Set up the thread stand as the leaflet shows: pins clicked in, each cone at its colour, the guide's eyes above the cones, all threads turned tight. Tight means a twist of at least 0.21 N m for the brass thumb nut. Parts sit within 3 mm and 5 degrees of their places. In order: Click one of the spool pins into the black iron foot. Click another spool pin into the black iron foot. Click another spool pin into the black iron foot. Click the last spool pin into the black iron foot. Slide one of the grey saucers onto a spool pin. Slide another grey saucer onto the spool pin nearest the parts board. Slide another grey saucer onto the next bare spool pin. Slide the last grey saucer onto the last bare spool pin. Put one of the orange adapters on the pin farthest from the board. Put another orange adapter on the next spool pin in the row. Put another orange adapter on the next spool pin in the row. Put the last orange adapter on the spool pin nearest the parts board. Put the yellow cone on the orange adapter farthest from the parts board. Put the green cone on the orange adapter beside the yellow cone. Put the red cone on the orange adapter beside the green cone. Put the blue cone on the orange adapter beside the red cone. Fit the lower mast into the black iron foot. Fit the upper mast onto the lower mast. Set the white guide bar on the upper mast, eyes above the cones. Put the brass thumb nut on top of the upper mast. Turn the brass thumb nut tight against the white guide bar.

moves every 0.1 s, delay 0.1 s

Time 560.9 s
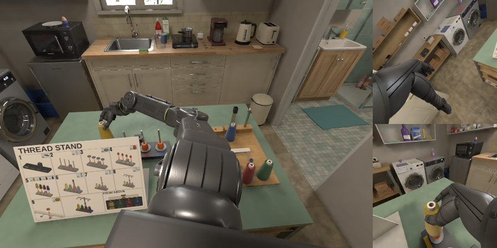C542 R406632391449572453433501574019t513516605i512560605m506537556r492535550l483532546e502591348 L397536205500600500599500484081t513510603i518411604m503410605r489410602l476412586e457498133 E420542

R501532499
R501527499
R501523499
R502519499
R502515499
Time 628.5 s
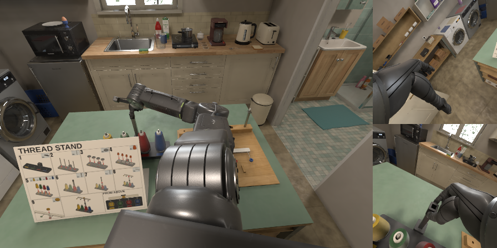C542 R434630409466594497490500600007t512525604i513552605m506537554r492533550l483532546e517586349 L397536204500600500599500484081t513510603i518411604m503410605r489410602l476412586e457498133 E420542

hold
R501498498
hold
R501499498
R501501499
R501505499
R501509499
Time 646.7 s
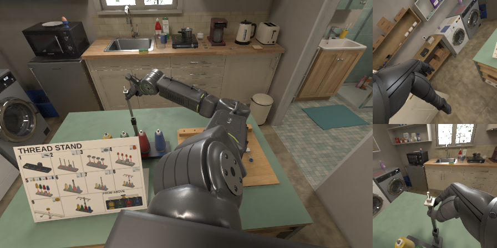C542 R434606410430571493490500599000t513529604i514546605m505537555r492534550l483532546e530582347 L397536205500600500599500484081t513510603i518411604m503410605r489410602l476412586e456498134 E420542

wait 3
R501500498
R501501498499502500500
R501504498498504500500
R501506498498505500500
R502507498498505500500
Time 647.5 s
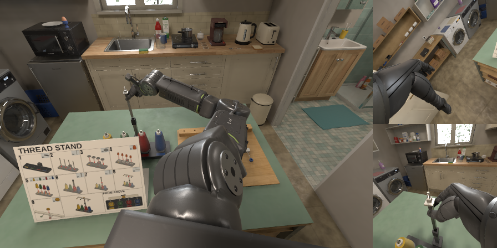C542 R434606410430571494492501600000t513529604i514546605m505537555r492534550l483532546e530582347 L397536204500600500599500484081t513510603i518411604m503410605r489410602l476412586e456498134 E420542

R502507498498504500500
R502507498
R501506499
R501504499
R501503499
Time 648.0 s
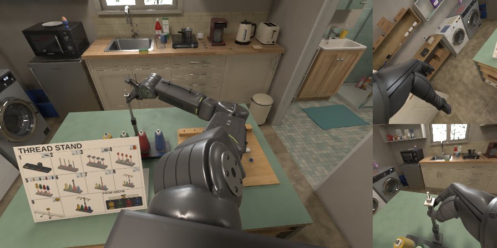C542 R435610410430571495497503600000t513529604i514546605m505537555r492534550l483532546e530584347 L397536204500600500599500484081t513510603i518411604m503410605r489410602l476412586e456498134 E420542

hold
hold
hold
R501500498
R501503498e500498501
R501507498
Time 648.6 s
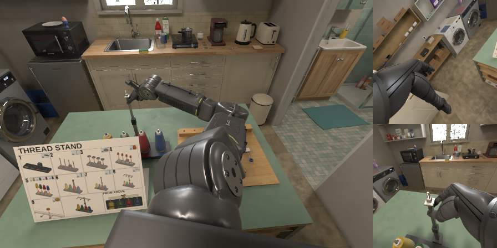C542 R435611410430571495497503600000t513529604i514546605m505537555r492534550l483532546e530584347 L397536204500600500599500484081t513510603i518411604m503410605r489410602l476412586e456498134 E420542

R501511499
R501513499
R501512498
R501508498
R501505498
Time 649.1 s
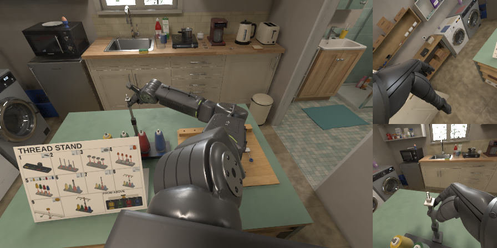C542 R434616410430571495497503600000t513529604i514546605m505537555r492534550l483532546e530585346 L397536205500600500599500484081t513510603i518411604m503410605r489410602l476412586e456498134 E420542

hold
hold
hold
hold
Rt500505498i501495498
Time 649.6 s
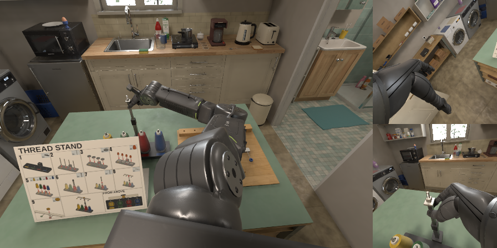C542 R434617410430571496497503600000t514529604i514546605m505537555r492534550l483532546e529585347 L397536205500600500599500484081t513510603i518411604m503410605r489410602l476412586e456498134 E420542

Rt499500500i500500501
Rt500499500i500501500
Rt500498500i500501500
Rt500498500i500502499
Rt500497500i499503500
Rt500492500i499510500m500500502r500500502l500500501
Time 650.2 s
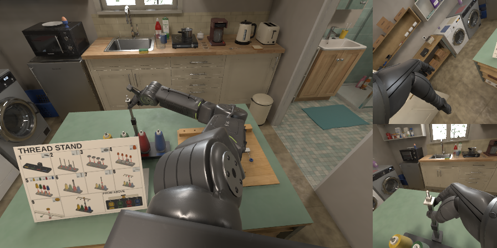C542 R434617409430571495497503600003t514526604i514548605m505537554r492534550l483532546e529585346 L397536205500600500599500484081t513510603i518411604m503410605r489410602l476412586e456498134 E420542

R501498499t499488500i499514500m500500503l500500503
Rt499491500m500500503l500500502
Rm500500505r500500502
Rm500500505l500500501
Rr500500502
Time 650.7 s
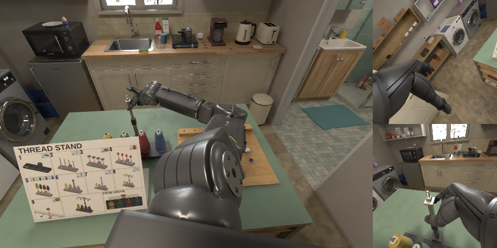C542 R434617410430571495497503600022t513515604i513563605m505537558r492534552l483532548e529585346 L397536205500600500599500484081t513510603i518411604m503410605r489410602l476412586e456498134 E420542

R502498498r500500502
R503497498i500501500l500501501
R508496498
R516494499501500499500r500500501
R527496498501500498500l500500501
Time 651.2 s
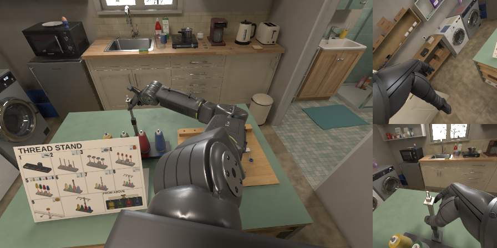C542 R435617409430571495497503600023t513514604i513564605m505537562r492534555l482532549e530585346 L397536205500600500599500484081t513510603i518411604m503410605r489410602l476412586e456498134 E420542

R539501496501500496500e526500487
R548509494500499494500
R554517492501499491500
R557523491501499490500e530511474
R558527490501499488500e526518470
